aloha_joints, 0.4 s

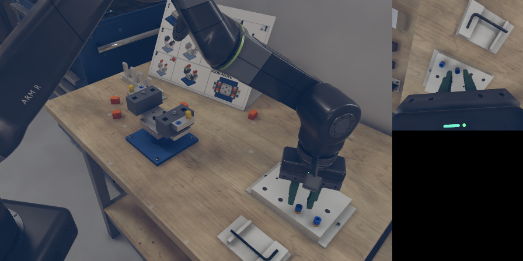R joints 63 60 65 0 55 124, 279 -582 863, 0 0 -100, 14 99 0, 27. Torso joints 494. Base. Camera -166 -437 1386, 77 13 -63, 16 -99 -1
[1.105, 1.046, 1.126, 0.000, 0.965, 2.172, 0.24, 0.494, 0.000, 0.000, 0.000]

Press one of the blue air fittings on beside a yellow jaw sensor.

[1.105, 1.078, 1.126, 0.001, 0.935, 2.172, 0.24, 0.494, 0.000, 0.000, 0.000]
